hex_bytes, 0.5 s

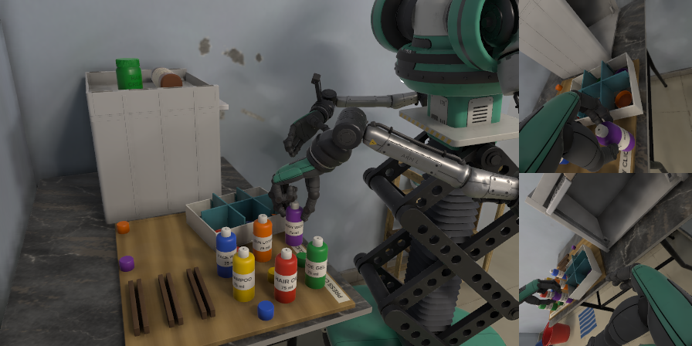R 141 312 1055, 12 20 -97, -93 37 -4, 96, tips 15 -12 123, 21 106 124, 4 106 125, -13 107 122, -28 104 102. L 75 365 714, 0 100 0, 81 0 -58, 28, tips 15 -26 124, 24 -69 125, 6 -69 125, -9 -40 59, -21 -40 53. Base. Camera 1146, 0 37 93, 100 -1 0

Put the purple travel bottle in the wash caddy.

80080080080080080000080080080080080080080080080080080080080080080086472947F800800800DDC8008008008008008008008008007F57EB7E87FC7F57F0800800800
